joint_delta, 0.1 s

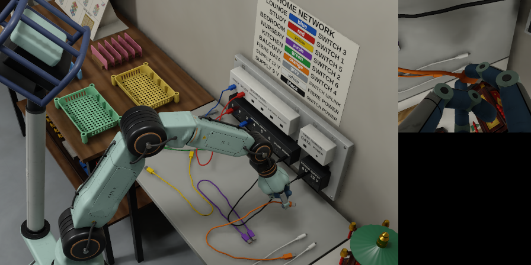R joints 16 15 95 -12 37 35, 544 -199 138, 31 -27 -91, 68 -61 41, 19, tips 0 28 102, 13 1 145, -12 1 144. Torso joints 114. Base. Camera -269 -919 1465, 40 59 -70, 83 -56 1

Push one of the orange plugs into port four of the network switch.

R500436519544532406501t500500500i475497485m525499485 B500500500
